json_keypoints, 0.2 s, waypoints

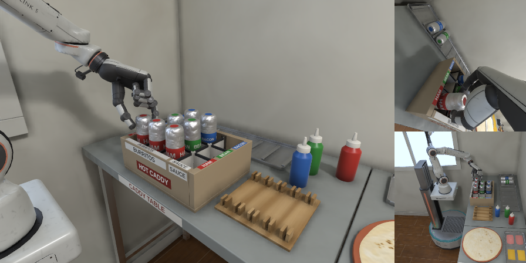R 458 40 1046, -8 -49 -87, 99 -17 0, 32, tips 22 31 177, 22 105 178, 9 64 90, -14 61 80, -31 59 72. Base. Camera 96 -541 1263, 67 64 -36, 69 -73 -1
{"arm": {"points": [468.5, 99.5, 1149.6, 432.7, 44.6, 1045.7, 484.1, 36.0, 1045.6], "thumb": [22.0, 30.9, 176.7], "index": [21.9, 105.1, 177.9], "middle": [8.9, 63.6, 89.7], "ring": [-14.1, 60.8, 79.9], "little": [-31.5, 59.3, 72.4]}, "base": [0.0, 0.0, 0.000]}

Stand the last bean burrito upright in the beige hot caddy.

{"arm": {"points": [468.4, 99.4, 1149.6, 430.1, 45.0, 1045.7, 486.5, 35.5, 1045.7], "thumb": [22.1, 26.9, 176.7], "index": [21.9, 107.2, 177.9], "middle": [8.9, 60.6, 99.7], "ring": [-14.1, 58.8, 84.9], "little": [-30.5, 56.3, 79.4]}, "base": [-0.1, -0.1, 0.000]}
